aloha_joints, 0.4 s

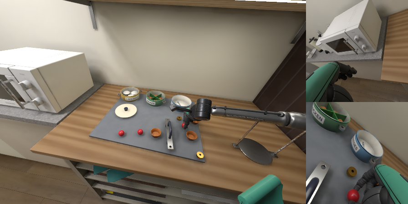R joints 113 87 -120 129 42 -71 87, 444 -356 34, 0 0 -100, 84 -54 0, 11, tips 15 29 124, 15 65 126, 7 44 69, -10 40 61, -21 40 55. L joints 100 84 -53 124 84 -97 46, 418 331 313, 0 0 -100, -98 -17 0, 96, tips 15 12 123, 21 -106 124, 4 -106 125, -13 -107 122, -28 -104 102. Torso joints 225. Base. Camera 150 -34 461, 74 -32 -59, -36 -93 5
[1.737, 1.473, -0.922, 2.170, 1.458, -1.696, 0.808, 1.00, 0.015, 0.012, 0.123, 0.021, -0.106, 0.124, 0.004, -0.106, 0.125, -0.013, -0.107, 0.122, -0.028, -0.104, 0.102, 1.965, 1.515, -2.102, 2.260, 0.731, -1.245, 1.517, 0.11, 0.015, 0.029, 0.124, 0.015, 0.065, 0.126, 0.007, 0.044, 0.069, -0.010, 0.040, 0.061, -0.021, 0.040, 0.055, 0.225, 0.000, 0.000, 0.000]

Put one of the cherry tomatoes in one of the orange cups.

[1.737, 1.471, -0.922, 2.170, 1.457, -1.697, 0.809, 1.00, 0.015, 0.012, 0.123, 0.021, -0.106, 0.124, 0.004, -0.106, 0.125, -0.013, -0.107, 0.122, -0.028, -0.104, 0.102, 2.000, 1.561, -2.032, 2.217, 0.812, -1.314, 1.475, 0.00, 0.016, 0.034, 0.123, 0.016, 0.059, 0.124, 0.006, 0.044, 0.069, -0.010, 0.040, 0.061, -0.021, 0.039, 0.056, 0.225, 0.000, 0.000, 0.000]
